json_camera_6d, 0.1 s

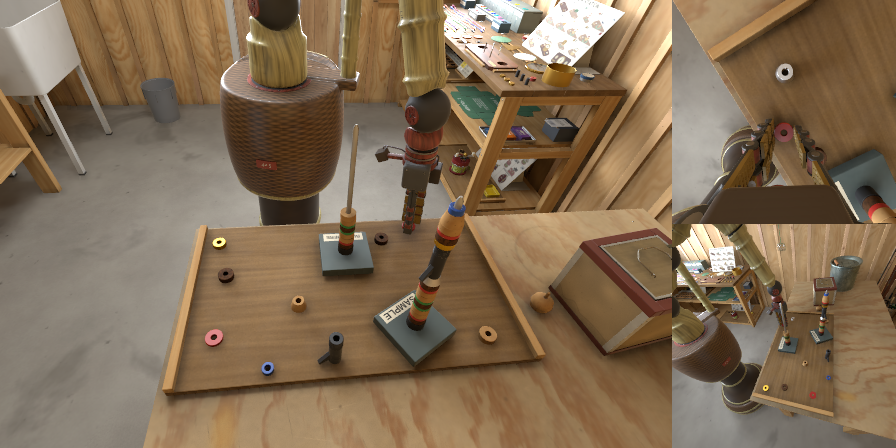R 177 -8 850, 2 73 68, -35 64 -68, 31. Camera 622, 4 -72 -69
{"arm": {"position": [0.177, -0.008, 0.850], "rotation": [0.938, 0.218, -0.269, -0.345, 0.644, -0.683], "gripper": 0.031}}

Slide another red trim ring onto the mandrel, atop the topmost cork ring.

{"arm": {"position": [0.169, -0.034, 0.813], "rotation": [0.938, 0.220, -0.267, -0.346, 0.645, -0.682], "gripper": 0.025}}
